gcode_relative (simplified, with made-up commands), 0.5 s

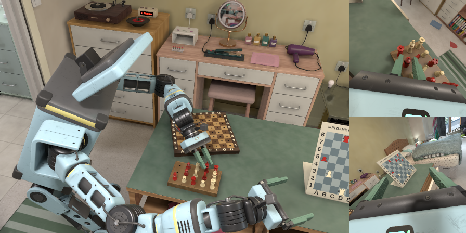R 787 -453 1168, 93 35 -8, 34 -93 -15, 110. L 576 -157 990, 46 -66 -60, -82 -57 0, 25. Base. Camera 431 -981 1848, 1 80 -60, 100 0 2

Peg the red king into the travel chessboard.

T2 G91 G1 X0.2 Y0.0 Z-0.2 A0.6 B0.3 C0.0 S2.0
